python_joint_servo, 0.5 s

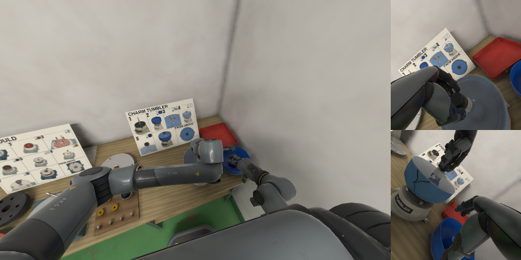R joints -51 20 -6 137 25 -30 -21, 345 -289 153, 33 -1 -94, 91 28 32, 96, tips 17 -13 122, 29 106 123, 6 107 125, -13 40 67. L joints 53 13 -81 105 17 -101 103, 436 -127 220, -1 0 -100, -99 -13 1, 35, tips 16 -21 123, 26 -73 125, 6 -72 124, -13 -42 57. Torso joints 818. Base. Head -14 49. Camera 126 -20 770, 64 -16 -75, -25 -97 0
right.servo_j([-0.884, 0.341, -0.099, 2.399, 0.444, -0.527, -0.366])
right.gripper.move(0.096)
right.move_thumb(0.017, -0.013, 0.122)
right.move_index(0.029, 0.106, 0.123)
right.move_middle(0.006, 0.107, 0.125)
right.move_ring(-0.013, 0.040, 0.067)
left.servo_j([0.916, 0.229, -1.418, 1.828, 0.291, -1.767, 1.795])
left.gripper.move(0.035)
left.move_thumb(0.016, -0.021, 0.123)
left.move_index(0.026, -0.073, 0.125)
left.move_middle(0.006, -0.072, 0.124)
left.move_ring(-0.013, -0.042, 0.057)
torso.move(0.818)
base.move(0.000, 0.000, 0.000)
head.move(-0.251, 0.848)

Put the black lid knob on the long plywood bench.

right.servo_j([-0.885, 0.342, -0.098, 2.401, 0.445, -0.529, -0.365])
right.move_index(0.029, 0.106, 0.124)
left.servo_j([0.996, 0.490, -1.469, 1.989, 0.388, -1.255, 1.293])
left.gripper.move(0.037)
left.move_thumb(0.017, -0.020, 0.123)
left.move_index(0.026, -0.074, 0.125)
left.move_middle(0.006, -0.073, 0.124)
left.move_ring(-0.013, -0.040, 0.066)
